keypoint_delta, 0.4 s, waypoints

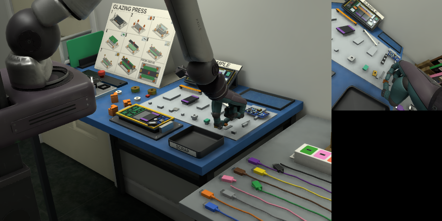R 122 595 1152, -4 100 1, 71 2 71, 0, tips 18 34 107, 19 55 108, 7 43 65, -10 41 57, -21 40 52. Base. Camera 617, -3 42 91, 100 8 0

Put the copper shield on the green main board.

R407486545504499502497499496t500505498i501495497m500501498r499502499l500502498 B500500500
